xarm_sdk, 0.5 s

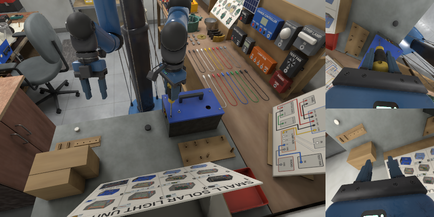R 392 -435 316, 31 -21 -93, 58 82 0, 46. L 529 -193 292, 1 0 -100, -100 6 -1, 33. Base. Camera 871 -472 726, -53 37 -76, 58 82 -1
right.set_servo_cartesian([392.4, -434.8, 316.1, 179.9, 21.9, 144.8])
right.set_gripper_position(420)
left.set_servo_cartesian([528.7, -193.3, 291.5, -179.7, -0.1, -93.7])
left.set_gripper_position(297)
base.move(0.0, 0.0, 0.0)

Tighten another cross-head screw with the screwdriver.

right.set_servo_cartesian([393.5, -435.5, 315.5, 179.9, 21.8, 144.8])
left.set_servo_cartesian([528.9, -192.1, 288.1, -179.9, 0.1, -158.4])
left.set_gripper_position(211)
base.move(0.2, -0.1, 0.0)
